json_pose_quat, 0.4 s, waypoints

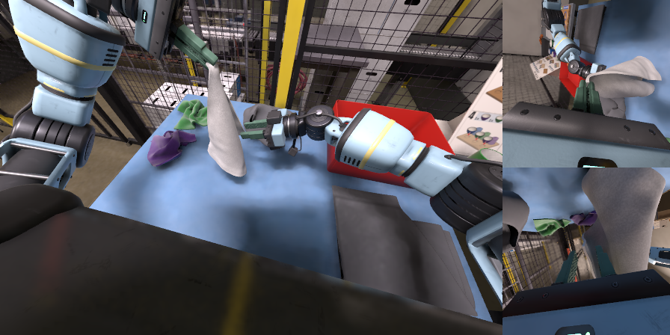R 564 130 144, -1 95 -32, -100 -1 0, 35. L 503 182 359, 0 -80 -60, -1 60 -80, 2. Base. Head 14 54. Camera 184 18 500, 56 14 -81, 25 -97 0
{"right": {"position": [0.564, 0.130, 0.144], "rotation": [0.411, -0.577, 0.572, 0.413], "gripper": 0.035}, "left": {"position": [0.503, 0.182, 0.359], "rotation": [0.001, 0.004, -0.895, 0.446], "gripper": 0.002}, "base": [0.000, 0.000, 0.000], "head": [0.251, 0.951]}

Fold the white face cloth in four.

{"right": {"position": [0.562, 0.149, 0.136], "rotation": [0.415, -0.572, 0.569, 0.420]}, "left": {"position": [0.503, 0.183, 0.360], "gripper": 0.001}}
